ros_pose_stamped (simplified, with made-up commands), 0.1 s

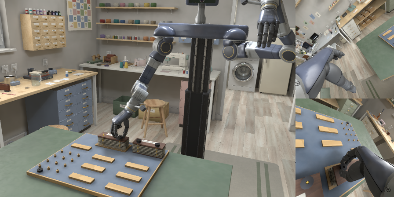R 522 -274 914, 1 1 -100, 72 -69 0, 17, tips 15 30 124, 24 61 125, 6 63 125, -10 41 57, -22 42 51. L 443 324 1411, 0 0 -100, -100 0 0, 96, tips 15 12 123, 21 -106 124, 4 -106 125, -13 -107 122, -28 -104 102. Base. Camera 1597 274 1482, -90 -34 -29, -36 93 3
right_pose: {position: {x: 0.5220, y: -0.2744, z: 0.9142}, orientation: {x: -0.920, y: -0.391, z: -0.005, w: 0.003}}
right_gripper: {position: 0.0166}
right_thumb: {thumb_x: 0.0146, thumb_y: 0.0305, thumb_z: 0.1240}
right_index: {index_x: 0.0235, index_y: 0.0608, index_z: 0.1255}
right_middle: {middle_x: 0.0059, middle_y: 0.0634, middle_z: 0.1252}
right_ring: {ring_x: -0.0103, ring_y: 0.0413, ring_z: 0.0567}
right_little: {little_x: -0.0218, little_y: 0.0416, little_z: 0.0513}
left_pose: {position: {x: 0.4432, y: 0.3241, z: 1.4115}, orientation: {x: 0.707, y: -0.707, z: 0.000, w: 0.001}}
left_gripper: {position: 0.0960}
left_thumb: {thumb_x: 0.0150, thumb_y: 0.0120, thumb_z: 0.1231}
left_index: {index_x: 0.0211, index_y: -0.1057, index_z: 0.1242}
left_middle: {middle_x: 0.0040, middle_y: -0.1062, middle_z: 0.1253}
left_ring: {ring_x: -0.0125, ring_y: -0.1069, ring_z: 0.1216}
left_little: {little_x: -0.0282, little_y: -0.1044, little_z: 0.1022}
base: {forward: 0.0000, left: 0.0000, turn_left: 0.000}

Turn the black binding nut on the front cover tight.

right_pose: {position: {x: 0.5218, y: -0.2748, z: 0.9138}, orientation: {x: -0.986, y: -0.165, z: 0.001, w: 0.000}}
right_gripper: {position: 0.0017}
right_thumb: {thumb_x: 0.0158, thumb_y: 0.0413, thumb_z: 0.1209}
right_index: {index_x: 0.0226, index_y: 0.0553, index_z: 0.1238}
right_middle: {middle_x: 0.0058, middle_y: 0.0577, middle_z: 0.1231}
right_ring: {ring_x: -0.0101, ring_y: 0.0432, ring_z: 0.0557}
right_little: {little_x: -0.0215, little_y: 0.0417, little_z: 0.0512}
left_pose: {position: {x: 0.4430, y: 0.3237, z: 1.4118}, orientation: {x: 0.707, y: -0.707, z: 0.000, w: 0.001}}
